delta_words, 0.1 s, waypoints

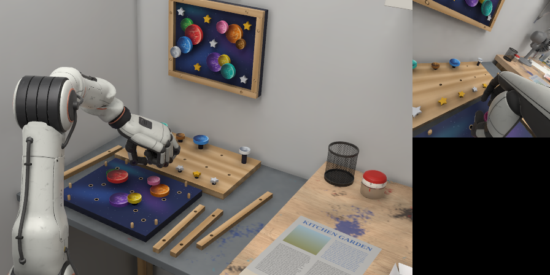R -124 820 1412, 3 98 18, 100 -4 7, 15, tips 24 40 154, 24 92 156, 9 62 104, -14 57 93, -31 55 84. Base. Camera 886, 2 46 89, 100 -3 0

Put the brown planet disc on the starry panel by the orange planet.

R right 16 down 1 away 52 tipaway 2 ccw 3 open 1t500501500i500501500m500501501r500499501l500500501 B500500500
